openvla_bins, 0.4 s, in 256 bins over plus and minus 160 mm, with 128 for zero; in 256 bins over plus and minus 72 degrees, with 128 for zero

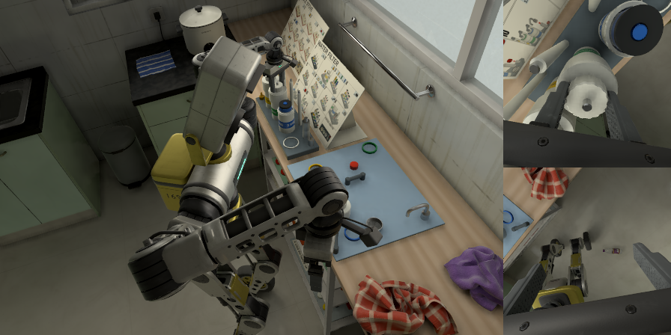R 136 176 742, 12 67 73, -26 74 -63, 110. L 109 -343 1604, 12 67 73, -71 58 -41, 46. Base. Camera 1158, -12 -67 -74

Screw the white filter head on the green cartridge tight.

128 128 128 128 128 128 255 128 129 128 138 182 189 95 128 128 128
